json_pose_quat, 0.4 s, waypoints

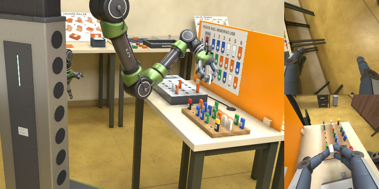R 347 -587 906, -68 -38 -62, -55 83 10, 5, tips 0 -11 144, 12 10 146, -12 11 146. L 510 220 700, 72 0 -69, -69 0 -72, 126, tips 0 75 145, 12 -74 147, -12 -74 147. Base. Camera -1029 -807 1263, 89 34 -31, 38 -93 5
{"right": {"position": [0.347, -0.587, 0.906], "rotation": [0.426, 0.279, -0.857, 0.083], "gripper": 0.005, "thumb": [0.000, -0.011, 0.144], "index": [0.012, 0.010, 0.146], "middle": [-0.012, 0.011, 0.146]}, "left": {"position": [0.510, 0.220, 0.700], "rotation": [0.277, -0.651, 0.650, -0.277], "gripper": 0.126, "thumb": [0.000, 0.075, 0.145], "index": [0.012, -0.074, 0.147], "middle": [-0.012, -0.074, 0.147]}, "base": [0.000, 0.000, 0.000]}

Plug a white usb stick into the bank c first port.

{"right": {"position": [0.434, -0.448, 0.910], "rotation": [0.427, 0.278, -0.857, 0.082], "gripper": 0.000, "thumb": [0.000, -0.006, 0.142], "index": [0.012, 0.005, 0.145], "middle": [-0.012, 0.007, 0.145]}, "left": {"position": [0.510, 0.221, 0.700]}}
